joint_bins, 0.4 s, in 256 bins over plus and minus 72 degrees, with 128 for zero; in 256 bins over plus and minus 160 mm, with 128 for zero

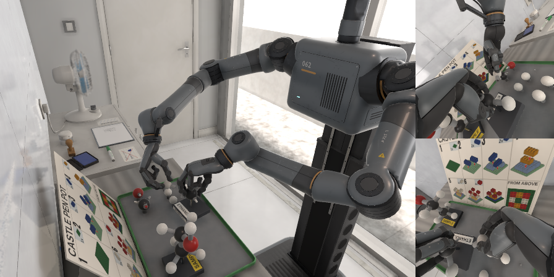R joints 46 58 -57 87 98 -50 40, 598 -161 931, -41 62 -66, 89 11 -44, 17, tips 17 30 123, 25 62 124, 6 65 125, -14 43 57. L joints 45 30 -78 103 -5 -66 76, 540 -75 933, 30 -2 -96, -89 36 -28, 31, tips 16 -22 124, 25 -69 125, 6 -70 125, -14 -42 56. Torso joints 742. Base. Camera 839 536 1481, -44 -76 -47, -87 49 2

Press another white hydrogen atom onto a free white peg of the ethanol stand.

131 112 136 100 153 108 115 5 128 129 128 128 128 128 128 128 128 128 128 128 135 144 127 136 142 155 110 43 128 129 128 128 127 128 128 127 128 128 128 128 128 128 128 128
